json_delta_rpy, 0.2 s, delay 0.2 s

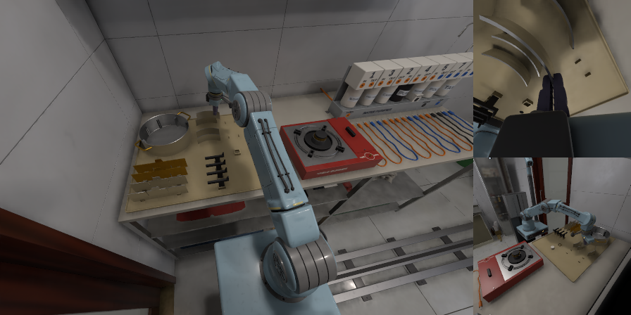R 758 121 114, 5 10 -99, 87 -50 0, 3. Base. Head -12 51. Camera 15 169 648, 62 -13 -77, -21 -98 0

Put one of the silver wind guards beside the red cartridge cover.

{"arm": {"position": {"x": -21.7, "y": -37.9, "z": 15.4}, "rotation": {"roll": -0.4, "pitch": -0.1, "yaw": -5.7}, "grip": 0.00}}
